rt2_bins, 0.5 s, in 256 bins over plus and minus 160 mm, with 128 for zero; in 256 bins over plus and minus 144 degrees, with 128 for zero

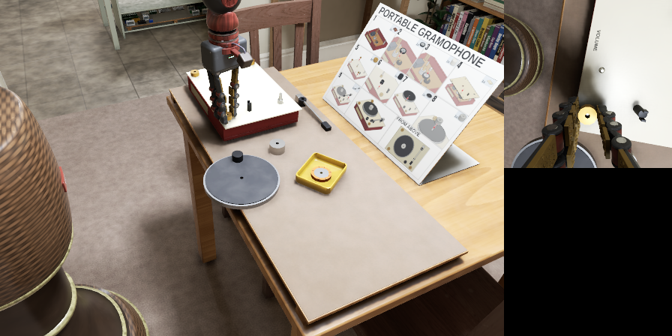R 594 30 110, 0 1 -100, 97 23 0, 23. Base. Camera 294 -766 658, 32 69 -65, 91 -42 0

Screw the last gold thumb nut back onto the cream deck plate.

0 129 127 128 128 128 72 222 128 128 128
